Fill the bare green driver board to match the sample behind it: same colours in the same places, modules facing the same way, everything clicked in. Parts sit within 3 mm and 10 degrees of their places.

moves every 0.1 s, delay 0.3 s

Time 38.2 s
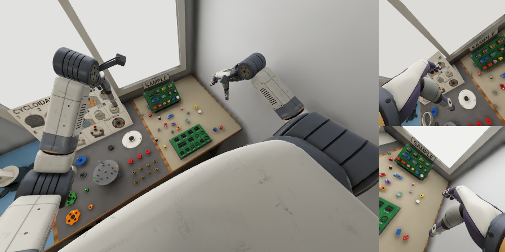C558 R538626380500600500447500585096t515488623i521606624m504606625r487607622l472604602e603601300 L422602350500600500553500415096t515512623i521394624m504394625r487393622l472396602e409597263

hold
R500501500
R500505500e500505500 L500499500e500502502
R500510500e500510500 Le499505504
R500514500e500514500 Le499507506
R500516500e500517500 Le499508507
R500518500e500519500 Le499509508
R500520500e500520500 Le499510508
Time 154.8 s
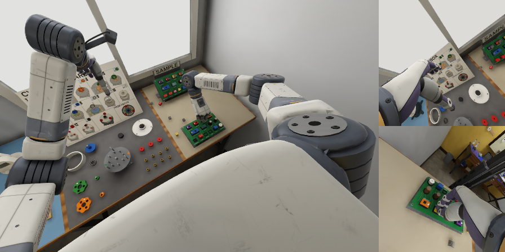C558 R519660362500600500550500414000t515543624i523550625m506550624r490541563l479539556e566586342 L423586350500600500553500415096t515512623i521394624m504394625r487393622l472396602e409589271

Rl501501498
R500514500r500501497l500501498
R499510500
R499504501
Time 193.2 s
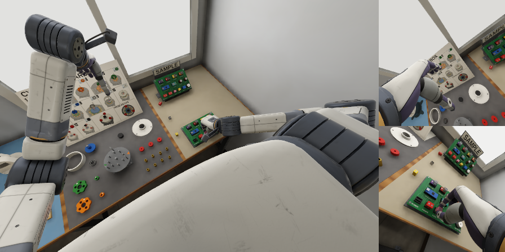C558 R522659339500600500447500585000t515536624i516558625m507545563r490542556l478542551e613581308 L423586350500600500553500415096t515512623i521394624m504394625r487393622l472396602e409589270

hold
R500503500
hold
R500502500
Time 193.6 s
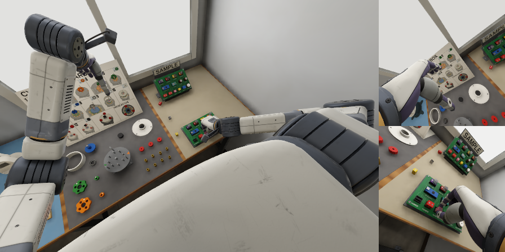C558 R522660339500600500448500586000t515536624i516558625m507545563r490542556l478542551e613581308 L423586350500600500553500415096t515512623i521394624m504394625r487393622l472396602e409589270

hold
hold
hold
R500503500t503520492i503481492l500500501
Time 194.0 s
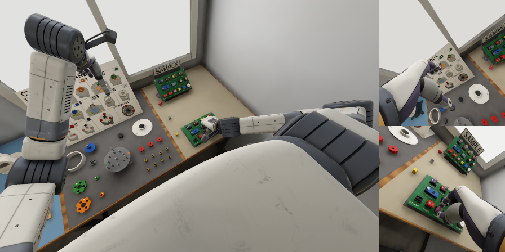C558 R522661339500600500448500586000t515536624i516557625m507545563r490542556l478542551e612581308 L423586350500600500553500415096t515512623i521394624m504394625r487393622l472396602e409589270

R500506500t504528488i505474487
R500508500i505474487
R500511500t504528488r499501500
R500512501l501500500
R500513501t503528487i505474487
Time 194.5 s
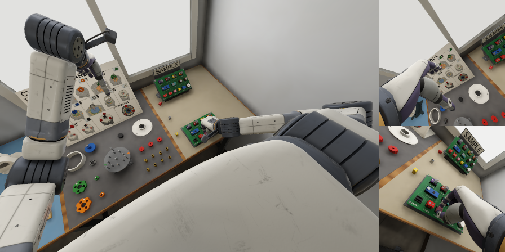C558 R522661339500600500448500586000t515536624i516557625m507545563r490542556l478542551e612582308 L423586350500600500553500415096t515512623i521394624m504394625r487393622l472396602e409589270

R500513501499500500500
R501512501
R501507501
R501503500
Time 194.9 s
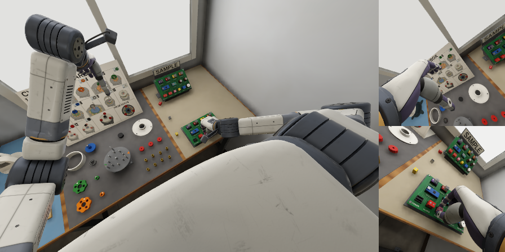C558 R522662340500600501448499586000t515536624i516556625m507545563r490543556l478542551e612583308 L423586350500600500553500415096t515512623i521394624m504394625r487393622l472396602e409589271

R501500500
R501498500
R500498499
R500498499
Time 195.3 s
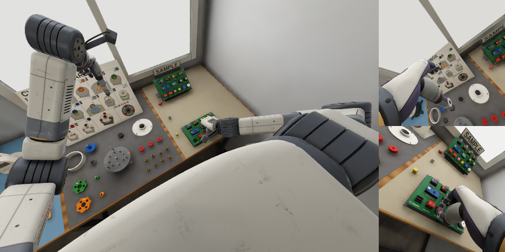C558 R522661339500600500448500586000t515536624i516556625m507545563r490543556l478542551e612582308 L423586350500600500553500415096t515512623i521394624m504394625r487393622l472396602e409589270

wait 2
R500499500t502524491i504478490r500500499l500500499
Rt502517494i503484493
Rt501506498i501494498r500500499l501500500
Rt500499500i499501500r500500501l500500501
R500500500t500497500i500503500r500500501
Rt500497500i500503500
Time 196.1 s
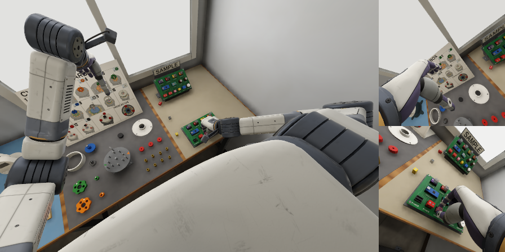C558 R522661339500600500448500586000t515536624i516557625m507545563r490543556l478542551e612582307 L423586350500600500553500415096t515512623i521394624m504394625r487393622l472396602e409589270

Ri500502500
Rm500500502r500500501l501500501
Rt500499500i499502500r500499502l500500503
R500499500m499499507r500498506l501498504
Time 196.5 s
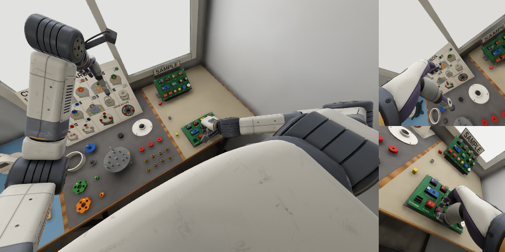C558 R522661339500600500448500586005t515532624i516560625m507545563r490543557l478542552e613582307 L423586350500600500553500415096t515512623i521394624m504394625r487393622l472396602e409589270

R500495500m499499504r500499504l500499503
R499489500m500498505r500500504l501498504
R497482501500498500500m500499504r500500502
R493477504500494500500t500496500i500503500r500500502l501499503
R484478510500486500500m500500502r500500502
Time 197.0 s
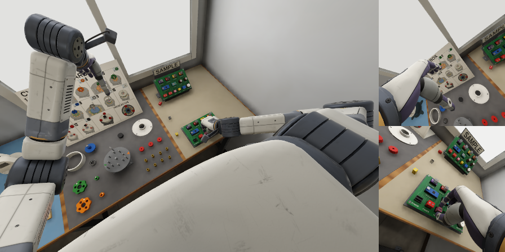C558 R522660339500600500448500586007t515531624i515563625m506544568r490541561l478540555e613581308 L423586350500600500553500415096t515512623i521394624m504394625r487393622l472396602e409589270

R473484515500477500500m500501502
R463491521500469500500t500499500r500499501
R457497524499465500500r500499501
R455499526499463500500
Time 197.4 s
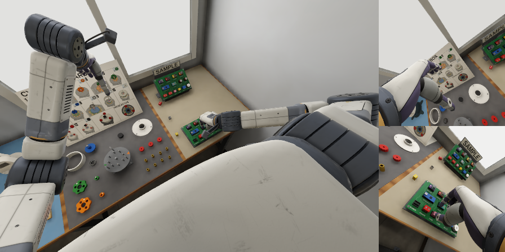C558 R519652340500600500441500581010t515528624i515565625m506542572r490541564l479539559e613577311 L423586350500600500553500415096t515512623i521394624m504394625r487393622l472396602e409589270

R454500527500462501500m500500501
R454500526500462501500
R453500526500462501500
R454502525500462500500
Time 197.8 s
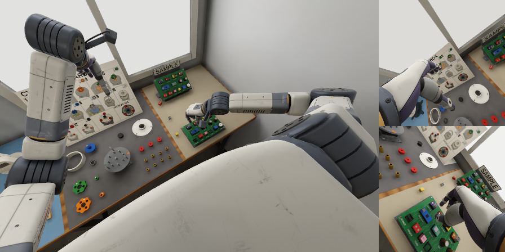C558 R503650349501600499411501546012t515527624i515566625m506543574r490540566l479539559e603581321 L423586350500600500553500415096t515512623i521394624m504394625r487393622l472396602e409589270

R456506524500463501500
R462512520500468501500
R470516516500474501500
R482516509501484500500
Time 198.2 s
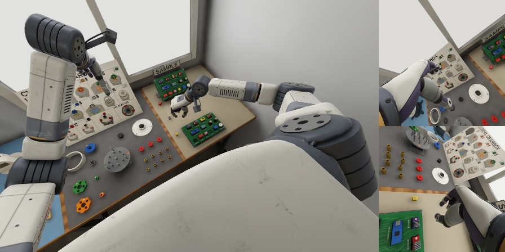C558 R485651360501600500400501496012t515527624i515566625m507543574r490540566l479539559e583588333 L423586350500600500553500415096t515512623i521394624m504394625r487393622l472396602e409589270

R492513504501492500500
R499508501
hold
hold
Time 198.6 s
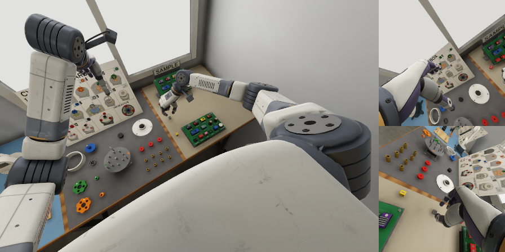C558 R473656366500600499408500461012t515527624i515566625m507543574r490540566l479539559e562593338 L423586350500600500553500415096t515512623i521394624m504394625r487393622l472396602e409589270

hold
R500510501
R500518501
R499520500
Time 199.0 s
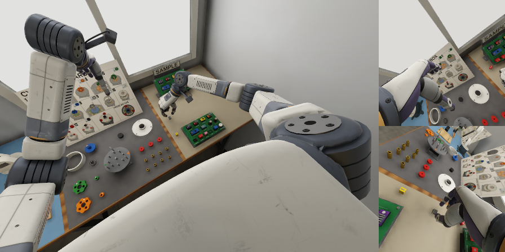C558 R472658367500600500409500459012t515527624i515566625m507543574r490540566l479539559e560594338 L423586350500600500553500415096t515512623i521394624m504394625r487393622l472396602e409589270

R499514501
R500509501
R500505500500499500500t500504500i500496500
hold
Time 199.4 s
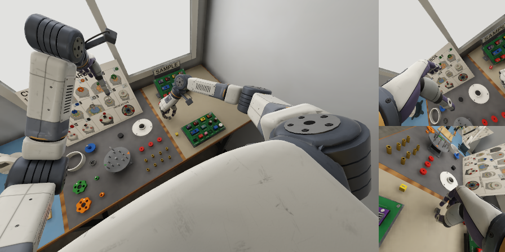C558 R472662367500600500409500459012t515527624i515566625m507543574r490540566l479539559e558596337 L423586350500600500553500415096t515512623i521394624m504394625r487393622l472396602e409589270

Rt500504500i500495500
Rt500504500i500495500
Ri501495500
Rt500504500i501495500
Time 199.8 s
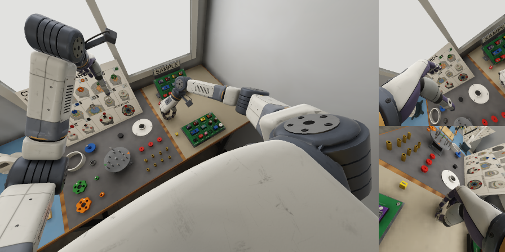C558 R472666367500600500409500458008t515530624i515563625m507543574r490540566l479539559e557597336 L423586350500600500553500415096t515512623i521394624m504394625r487393622l472396602e409589270

Rt500502499i500497499
Rt501507498i501493497m500500498r500500499l500500499
Rt501511496i502489495m500500497r500500497l501500497
Rt501512496i502488496m500500497
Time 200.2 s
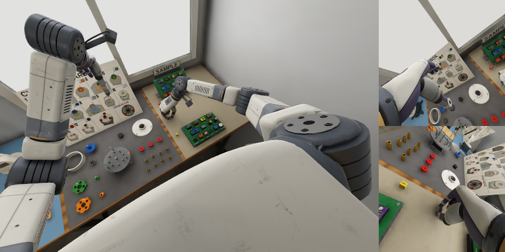C558 R472666367500600500409500458003t515533624i516559626m507543574r490540566l479539559e557597336 L423586350500600500553500415096t515512623i521394624m504394625r487393622l472396602e409589270

R500499500t501512496m500500497r500500497l501501497
R500492500m500500497r500500497l501500497
R501483500500501500500m500500497l500500498
R503473500500503500500m500500497r500500497l500500498
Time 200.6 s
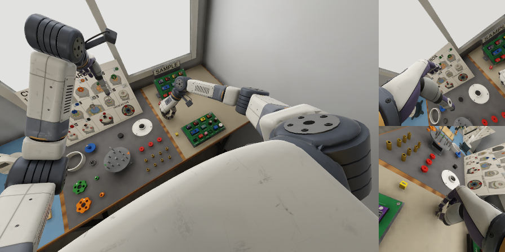C558 R472666367500600500409500458002t515534624i516558625m507543572r490540563l479539557e557597336 L423586350500600500553500415096t515512623i521394624m504394625r487393622l472396602e409589270

R507467499500506500500
R516470499500514500500m500500497r500501497l500501498
R526477498500522500500e546484495
R535488496500530500500t501511497m500500497l500501498
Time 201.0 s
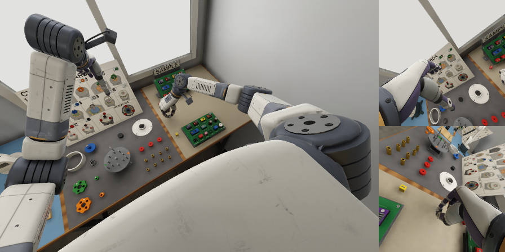C558 R472661367500600500409500459002t515534624i516558625m507544569r490540560l479539554e560595337 L423586350500600500553500415096t515512623i521394624m504394625r487393622l472396602e409589270

R541495495500535500500
R543499494500537500500m500501498r500501499l500501499
R543500495499538501500
R543500495499538501500
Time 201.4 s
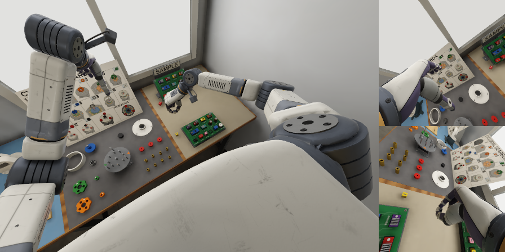C558 R482650366501600501401501486002t515534624i516558625m507544565r490541557l478540552e576589335 L423586350500600500553500415096t515512623i521394624m504394625r487393622l472396602e409589270

R543501495500538500500r499501499
R543503495500538500500
R541505495500537500500
R535510497500532500500
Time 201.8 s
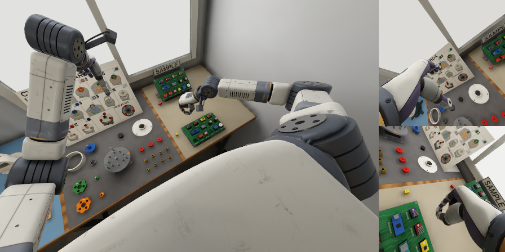C558 R499650364500600500407500537002t515534624i516558625m507545563r490542556l478541551e596582327 L423586350500600500553500415096t515512623i521394624m504394625r487393622l472396602e409589270

R527514498500525500500
R517515499500516500500
R508511499
R502507500500502499500
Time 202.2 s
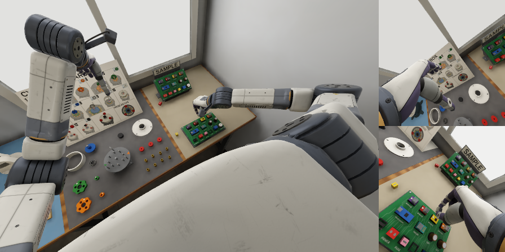C558 R515652362500600500435500576002t515534624i516558625m507545563r490542556l478541551e606578319 L423586350500600500553500415096t515512623i521394624m504394625r487393622l472396602e409589270

R500503500500501499500
hold
hold
hold
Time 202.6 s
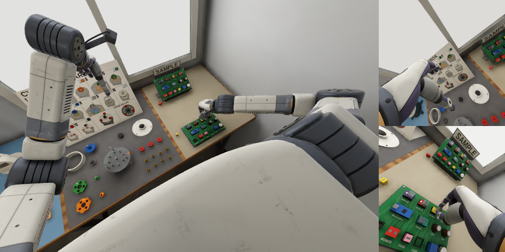C558 R520657362500600500446500584002t515534624i516558625m507545563r490542556l478541551e608579316 L423586350500600500553500415096t515512623i521394624m504394625r487393622l472396602e409589270

R501501501500503500500
R501502502500506500500
R501503501500505500500
R500503500
R500503500
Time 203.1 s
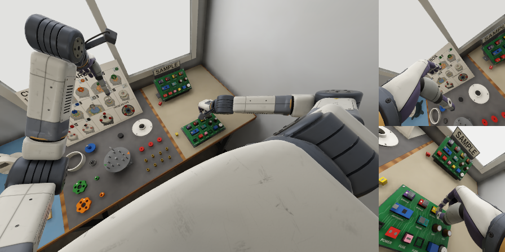C558 R520657362500600500448500586002t515534624i516558625m507545563r490542556l478541551e607580316 L423586350500600500553500415096t515512623i521394624m504394625r487393622l472396602e409589270

R500503500
hold
R500502500
hold
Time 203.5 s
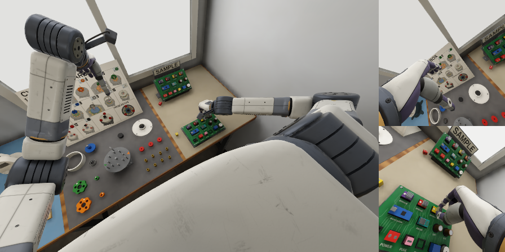C558 R520658362500600500452500588002t515534624i516558625m507545563r490542556l478541551e607582316 L423586350500600500553500415096t515512623i521394624m504394625r487393622l472396602e409589270

hold
hold
R500503500t503519493i503482492r500501501
R500505500t504527488i505474487
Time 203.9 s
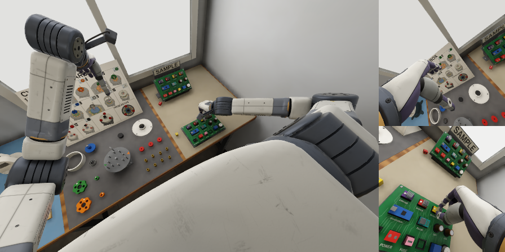C558 R520659362500600500452500588002t515534624i516558625m507545563r490542556l478541551e606582316 L423586350500600500553500415096t515512623i521394624m504394625r487393622l472396602e409589270

R500508500t504528488r500501500
R500510501t504528488
R500511501i505474487
R500512501
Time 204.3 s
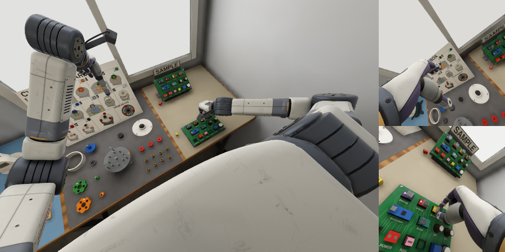C558 R520659362500600500452500588002t515534624i516557625m507545563r490543557l478542551e606583316 L423586350500600500553500415096t515512623i521394624m504394625r487393622l472396602e409589270

hold
R500510500
R500506500
R500502500
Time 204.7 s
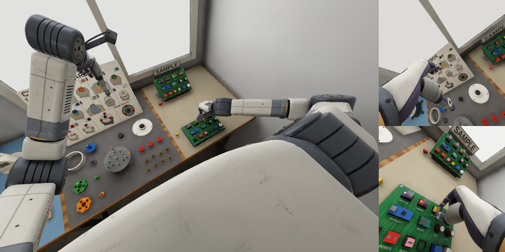C558 R520660363500600501452499588002t515533624i516556624m507545563r490543556l478541551e606584316 L423586350500600500553500415096t515512623i521394624m504394625r487393622l472396602e409589271

R500499500
R500496499
hold
hold
hold
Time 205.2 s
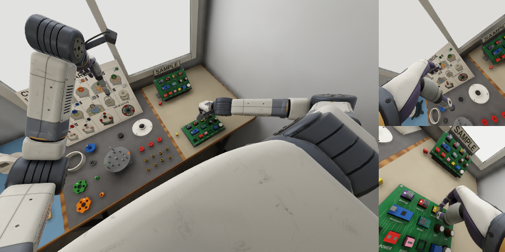C558 R520660363500600500452500588002t515533624i516556624m507545563r490543556l478541551e606583316 L423586350500600500553500415096t515512623i521394624m504394625r487393622l472396602e409589270

R500498500t502524491i504478490
R500499500t501517494i502484494
Rt501506498i501495498
Rt500499500i500501500
Rt500497500i500503500
Rt500497500i500503500
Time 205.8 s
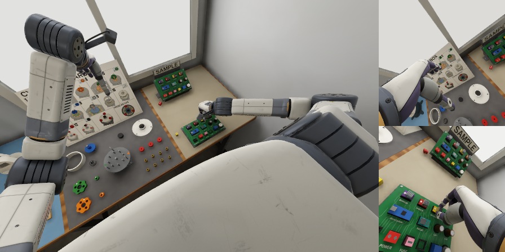C558 R520659362500600500452500588002t515533624i516557625m507545563r490543556l478541551e606583315 L423586350500600500553500415096t515512623i521394624m504394625r487393622l472396602e409589270

hold
Rm500500502r500499501l500499501
Ri499502500m500499505r500500503
Ri499503500m500499504r500499504l501498505
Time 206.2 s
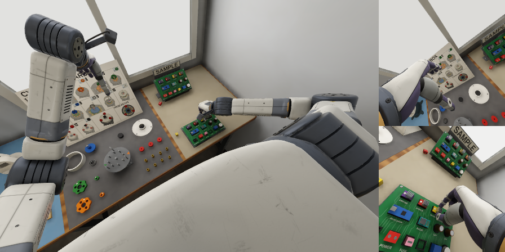C558 R520659362500600500452500588008t515530624i516560625m507545563r490543556l478541551e606583316 L423586350500600500553500415096t515512623i521394624m504394625r487393622l472396602e409589270

R500496500m499499507r500499503l501499504
R500491499r500497504
R498484498500498500500m500500505r500498504l500500504
R495481496500494500500i500501500r500499505
R488482493500484500500r500500502l501499502
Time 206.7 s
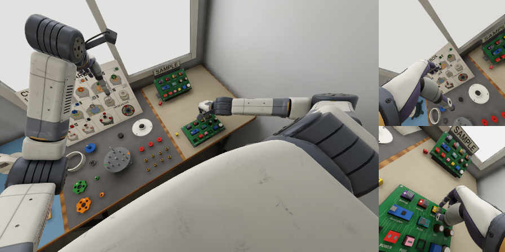C558 R520659362500600500452500588009t515529624i515563625m507543569r490542560l478539555e607582316 L423586350500600500553500415096t515512623i521394624m504394625r487393622l472396602e409589270

R480487488500475500500m500500501r500500502l501500501
R473493484500467500500
R469497481499461500500l500500501
R468499480499458500500
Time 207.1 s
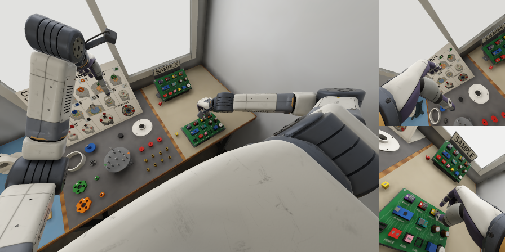C558 R518652361500600500444500583010t515529624i515564625m507543573r490540565l478539559e608578317 L423586350500600500553500415096t515512623i521394624m504394625r487393622l472396602e409589270

R467500479499458501500
R467500479500458501500
R466501479500458501500
R467503480500458500500
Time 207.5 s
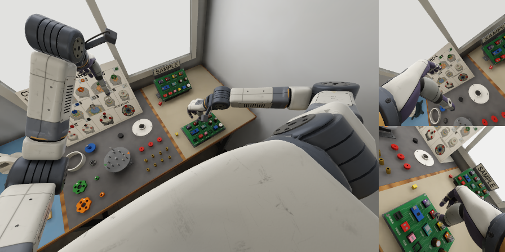C558 R508650355501600500414501551010t515529624i515565625m507543574r490540566l479539559e604577322 L423586350500600500553500415096t515512623i521394624m504394625r487393622l472396602e409589270

R467506480499459500500
R472510483499465500500
R478514486500472501500
R488515492500483500500
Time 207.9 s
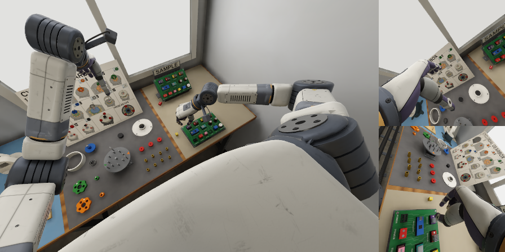C558 R495650346500600501400500496010t515529624i515565625m507543574r490540566l479539560e593583329 L423586350500600500553500415096t515512623i521394624m504394625r487393622l472396602e409589270

R494512496500491500500
R499507499
hold
hold
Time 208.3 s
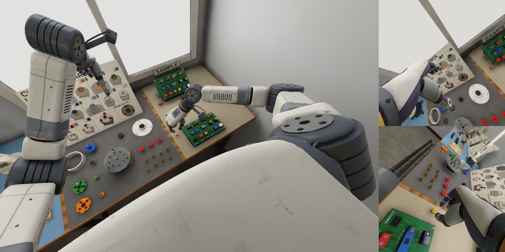C558 R484655340500600500413500451010t515529624i515565625m507543574r490540566l479539560e580590333 L423586350500600500553500415096t515512623i521394624m504394625r487393622l472396602e409589270

hold
R500509500
R500518500500499500500
R500520500
R499514501
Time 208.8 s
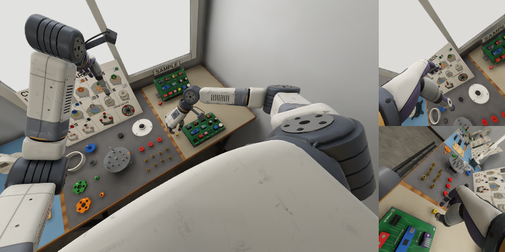C558 R484657340500600500414500449010t515529624i515565625m507543574r490540566l479539560e579591333 L423586350500600500553500415096t515512623i521394624m504394625r487393622l472396602e409589270

R500508500
R500505500t500505500i500497500
hold
Ri500497500
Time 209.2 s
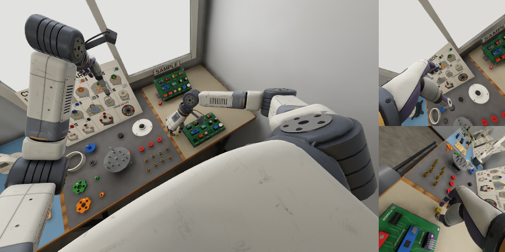C558 R484664340500600500414500449010t515529624i515565625m507543574r490540566l479539560e577593332 L423586350500600500553500415096t515512623i521394624m504394625r487393622l472396602e409589270

Rt500504500i500496500
Rt499504500
Rt500504500i501496500
Rt500502499i500498499
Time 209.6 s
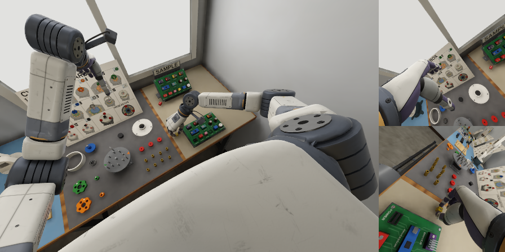C558 R483665340500600500414500449004t515534624i515562625m507543574r490540566l479539560e577594332 L423586350500600500553500415096t515512623i521394624m504394625r487393622l472396602e409589270

Rt501506498i501494498m500500499r500500498l500500499
Rt502511496i502489496m500500497r500500497l501500497
Rt502512496i502489496r500500497
R500499500t501512496m500500497r500500497l501501497
